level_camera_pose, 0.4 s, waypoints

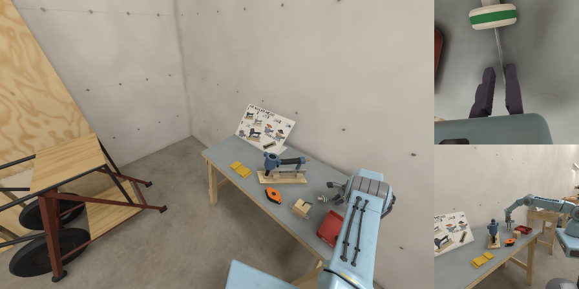R 667 758 438, -23 97 1, 11 1 99, 16. Camera 1582, 0 63 78, 100 0 0
R667689360477597501511501599016

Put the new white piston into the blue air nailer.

R666685360477597502512501599016
